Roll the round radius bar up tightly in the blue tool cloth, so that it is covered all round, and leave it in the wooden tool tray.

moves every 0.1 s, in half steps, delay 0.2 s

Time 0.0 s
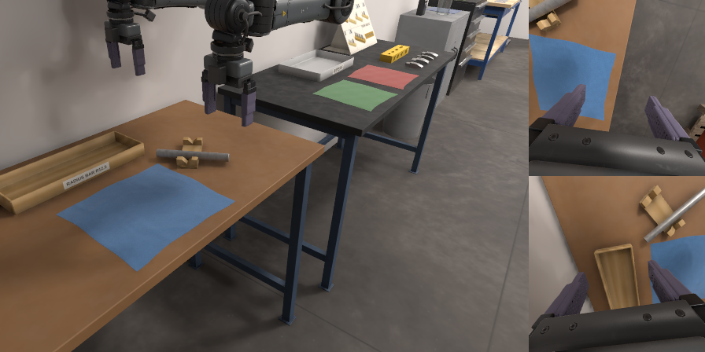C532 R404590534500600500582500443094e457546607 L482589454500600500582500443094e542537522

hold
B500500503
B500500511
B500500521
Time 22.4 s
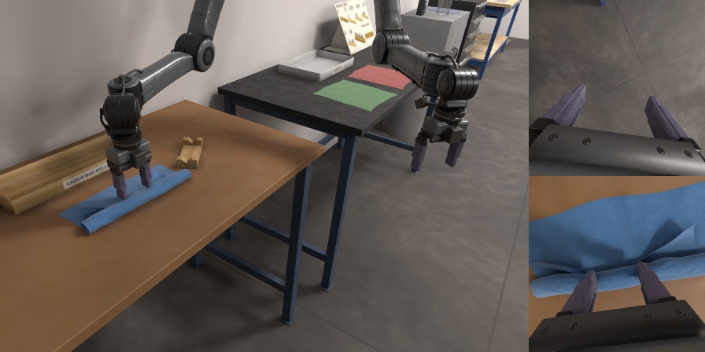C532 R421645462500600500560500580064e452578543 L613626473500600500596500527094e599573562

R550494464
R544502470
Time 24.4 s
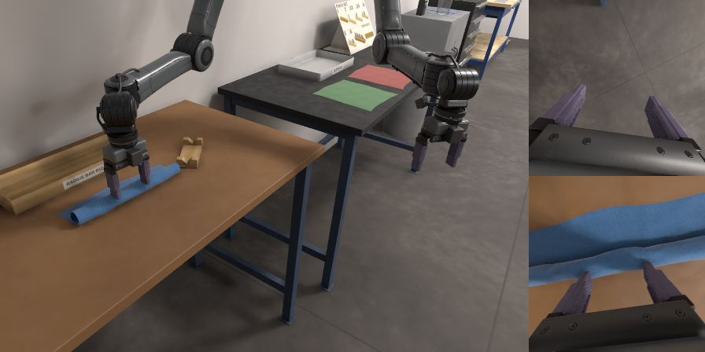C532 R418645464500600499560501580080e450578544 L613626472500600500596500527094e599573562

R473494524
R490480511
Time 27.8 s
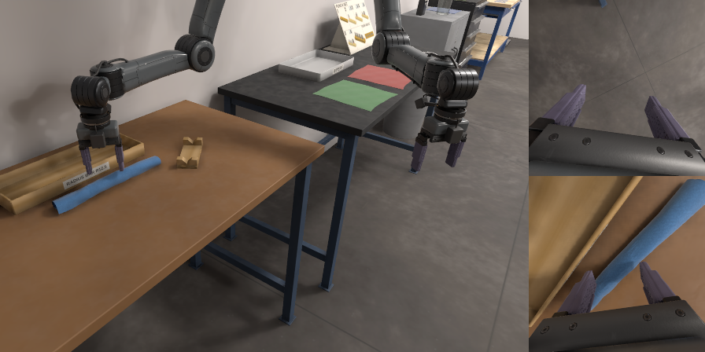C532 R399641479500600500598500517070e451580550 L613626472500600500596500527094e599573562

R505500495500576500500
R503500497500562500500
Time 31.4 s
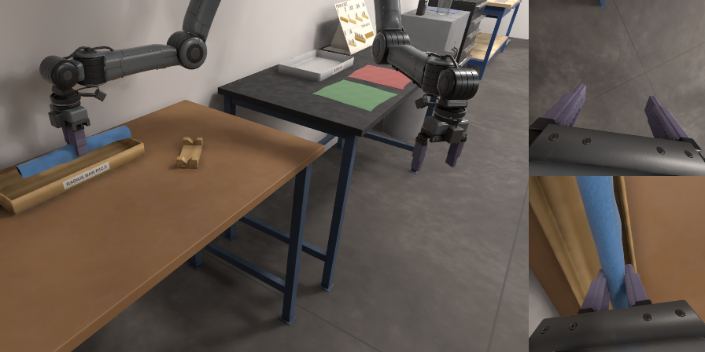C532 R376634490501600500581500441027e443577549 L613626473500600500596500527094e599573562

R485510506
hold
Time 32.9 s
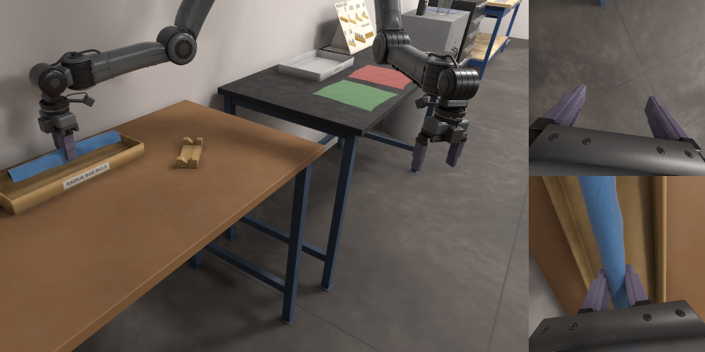C532 R367641494501600500581500442027e437575550 L613626472500600500596500527094e599573562

R506526492
R510518491
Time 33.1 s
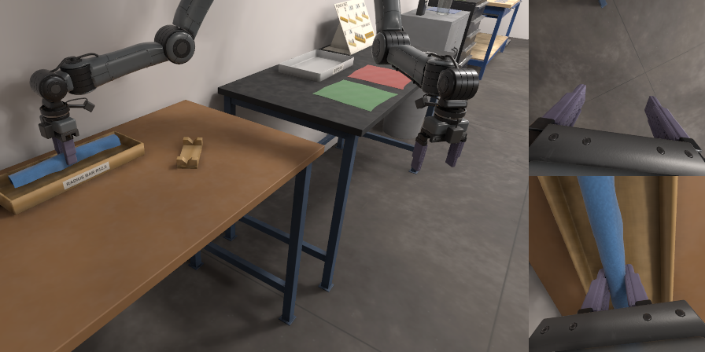C532 R367645494501600500581500442027e436574549 L613626473500600500596500527094e599573562

R510508489
R510508491500500500523
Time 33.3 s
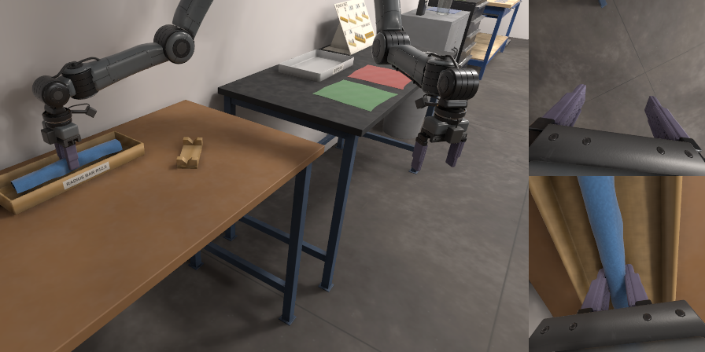C532 R368648494501600500581500442027e435574549 L613626473500600500596500527094e599573562

R505504495
hold
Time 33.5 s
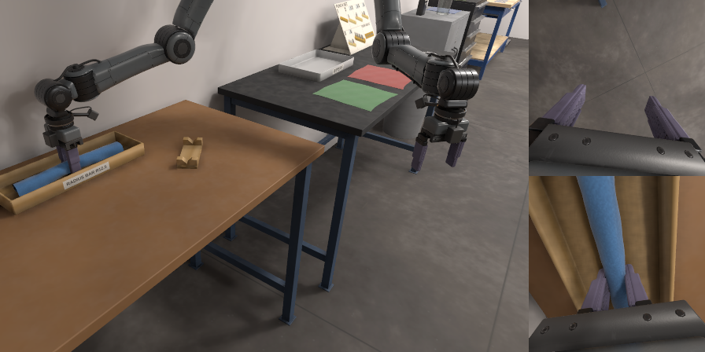C532 R369650493500600500581500442027e436574549 L613626473500600500596500527094e599573562

R502500499
hold
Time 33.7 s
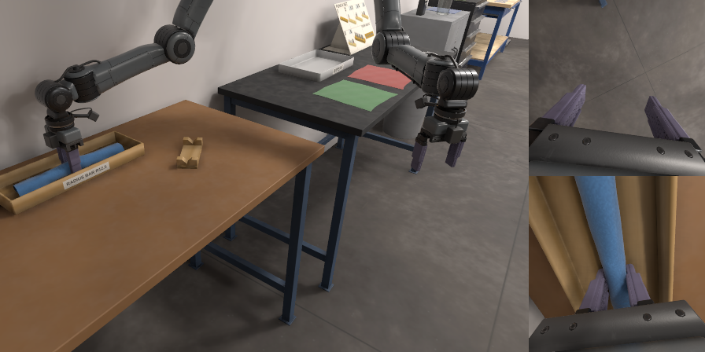C532 R369650492500600500581500442038e436574549 L613626472500600500596500527094e599573562

hold
hold
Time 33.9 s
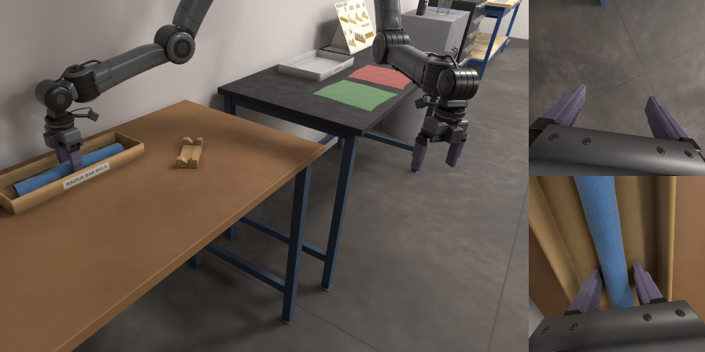C532 R369650492500600500581500442050e436574549 L613626472500600500596500527094e599573562

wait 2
R502500499
R502502499
R502502499
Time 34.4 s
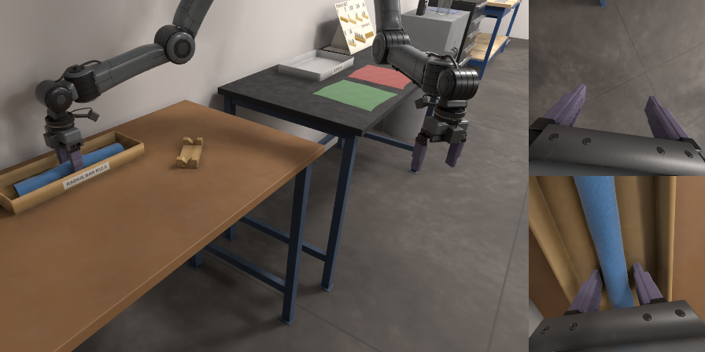C532 R369650492500600500581500442050e436574549 L613626472500600500596500527094e599573562

hold
hold
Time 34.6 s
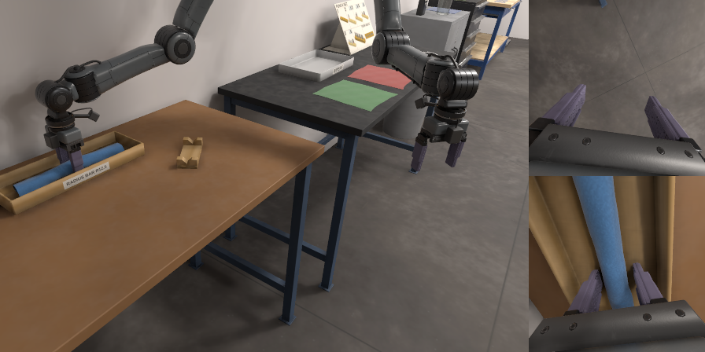C532 R370650492501600500581500442050e436574549 L613626472500600500596500527094e599573562

R500478500
R501454502500500500510
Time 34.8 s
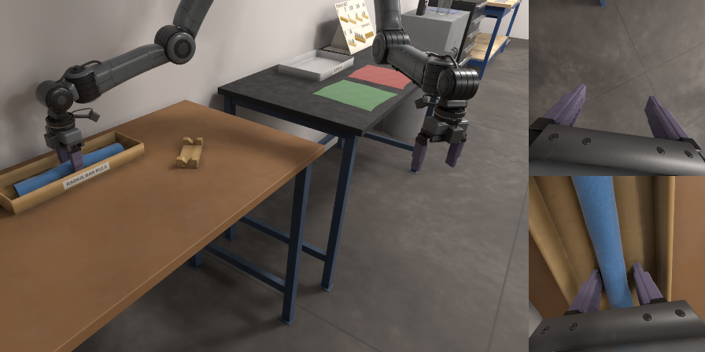C532 R370650492501600500581500442050e436574549 L613626472500600500596500527094e599573562

R500432500
R500422500
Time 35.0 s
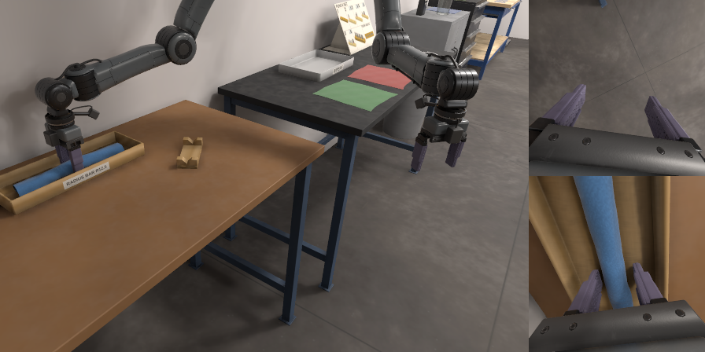C532 R370647492500600500581500442050e437574549 L613626472500600500596500527094e599573562

R500446500500498500500
hold
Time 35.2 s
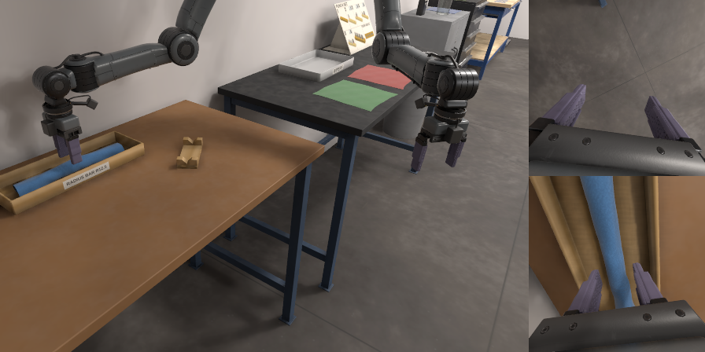C532 R370639492500600500581500442050e438575549 L613626473500600500596500527094e599573562

R500500500
Re507500494
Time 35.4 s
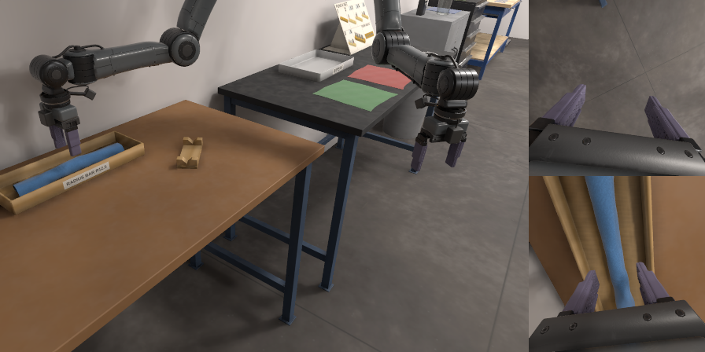C532 R370634492500600500582500443060e440576549 L613626472500600500596500527094e599573562

hold
hold
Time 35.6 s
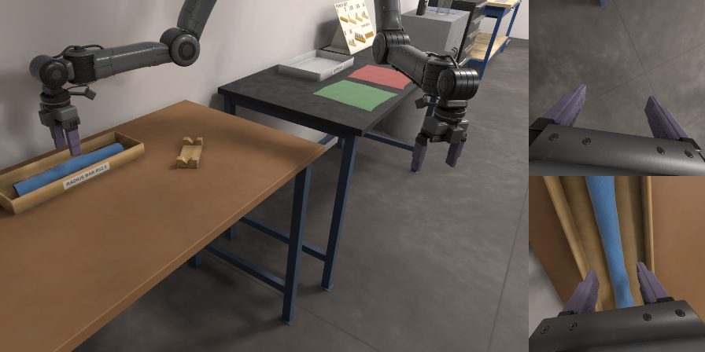C532 R370634492500600500582500442060e439576549 L613626473500600500596500527094e599573562

R501494502501500502534e500498492
R500458500e495498497
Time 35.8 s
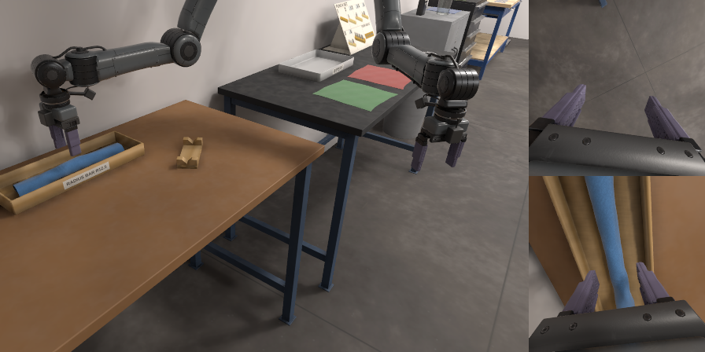C532 R370634492500600500582499442060e440576548 L613626472500600500596500527094e599573562

R501422498500500500500e488496508
R498424501
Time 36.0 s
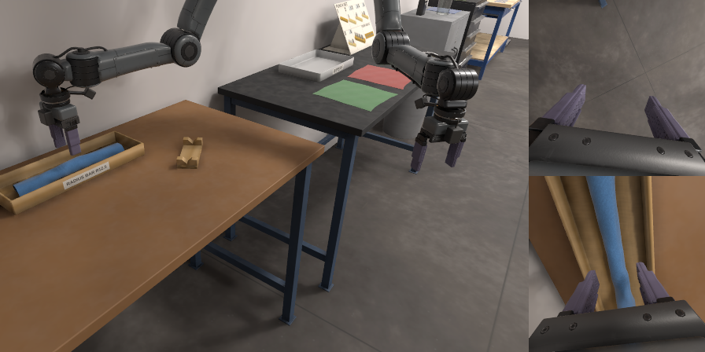C532 R370633492500600500582500442061e440576548 L613626473500600500596500527094e599573562

R499448502
R502476501
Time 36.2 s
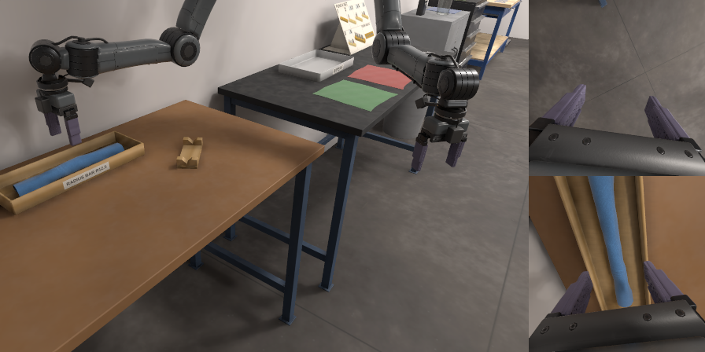C532 R370623492500600500582500442089e439575549 L613626472500600500596500527094e599573562

hold
hold
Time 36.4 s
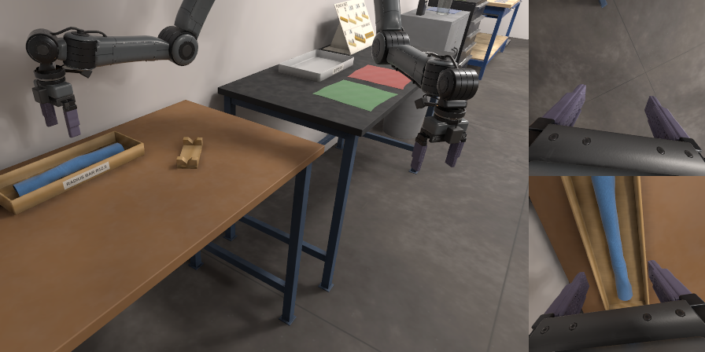C532 R370618492500600500582500442094e438575549 L613626472500600500596500527094e599573562

hold
hold
R498500499
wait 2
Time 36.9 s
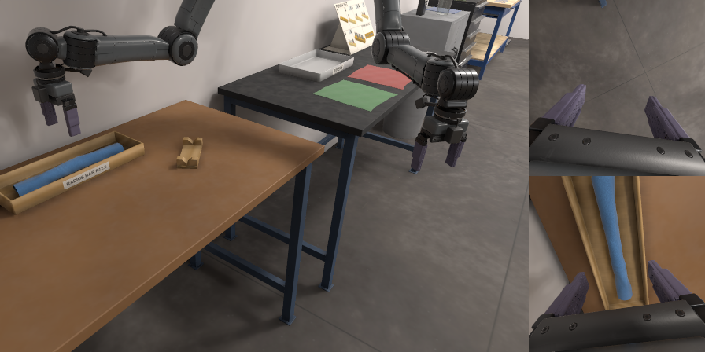C532 R370618492500600500582500442094e438575549 L613626472500600500596500527094e599573562

hold
hold
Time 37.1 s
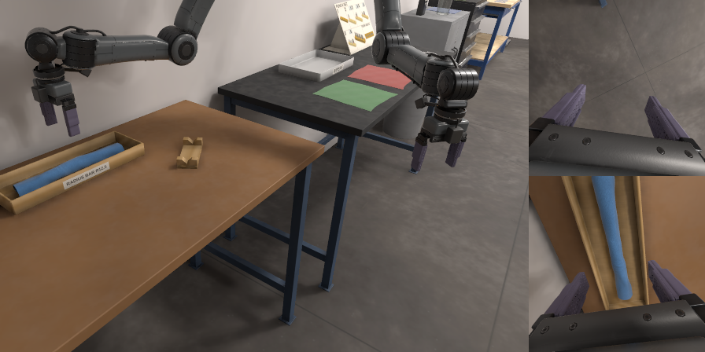C532 R370618492500600500582500442094e438575549 L613626472500600500596500527094e599573562

hold
hold
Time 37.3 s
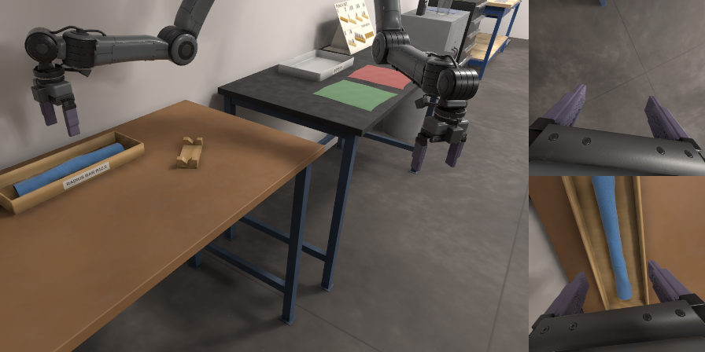C532 R370618492500600500582500442094e438575549 L613626472500600500596500527094e599573562

hold
hold
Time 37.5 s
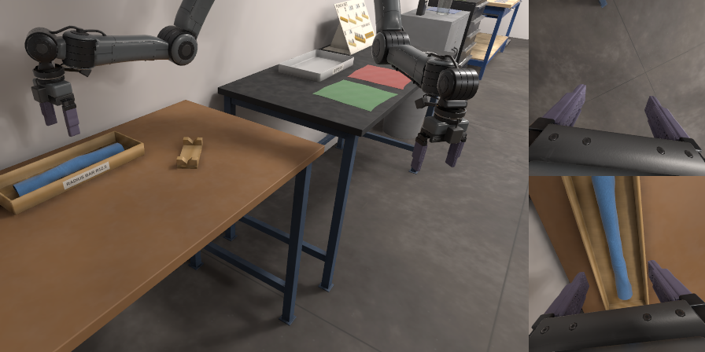C532 R370618492500600500582500442094e438575549 L613626472500600500596500527094e599573562

hold
hold
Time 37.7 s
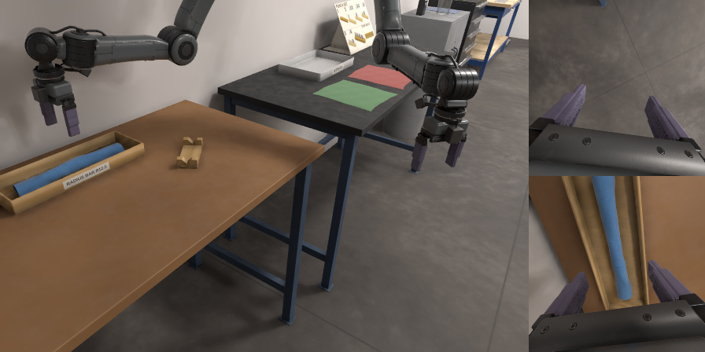C532 R370618492500600500582500442094e438575549 L613626472500600500596500527094e599573562

done
